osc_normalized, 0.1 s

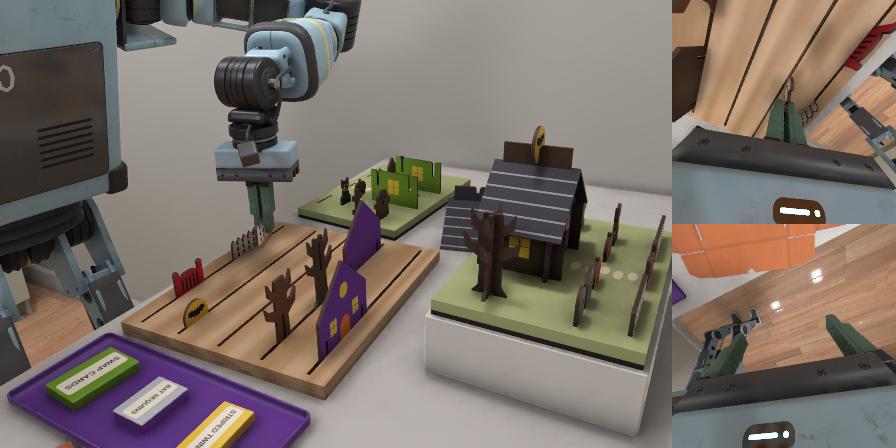R 310 -507 1057, 0 0 -100, 0 -100 0, 110. L 381 192 887, 0 0 -100, -86 -51 -1, 4. Base. Camera 1026 -334 1235, -63 67 -40, 74 67 -5

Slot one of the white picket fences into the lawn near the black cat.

[0.000, 0.000, 0.000, 0.000, 0.000, 0.000, -1.00, -0.039, 0.088, 0.030, -0.005, 0.001, 0.232, 1.00, 0.000, 0.000, 0.000]
